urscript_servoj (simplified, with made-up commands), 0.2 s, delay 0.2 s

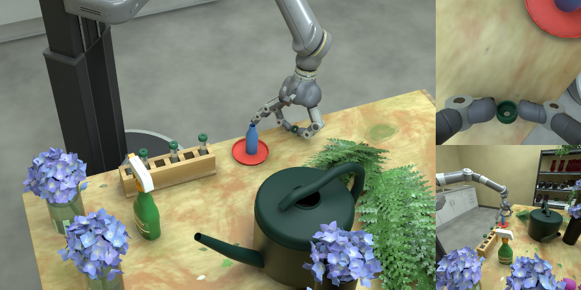R joints -28 79 -62 75 38 69 137, 712 -131 14, -2 -25 -97, -98 18 -3, 20, tips 0 -24 157, 30 110 168, 0 19 159, -30 110 168. Torso joints 902. Camera 1114 -1486 1378, -30 64 -71, 91 42 0
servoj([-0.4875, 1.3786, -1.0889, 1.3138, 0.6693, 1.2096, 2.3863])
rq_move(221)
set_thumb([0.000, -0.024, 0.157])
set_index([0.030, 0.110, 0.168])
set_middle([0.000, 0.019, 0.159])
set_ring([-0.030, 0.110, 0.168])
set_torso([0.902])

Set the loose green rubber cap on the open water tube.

servoj([-0.2439, 1.2459, -0.8744, 1.3130, 0.7906, 1.3167, 2.0979])
rq_move(246)
set_thumb([0.000, -0.023, 0.157])
set_index([0.030, 0.109, 0.169])
set_middle([0.000, 0.016, 0.158])
set_ring([-0.030, 0.108, 0.169])
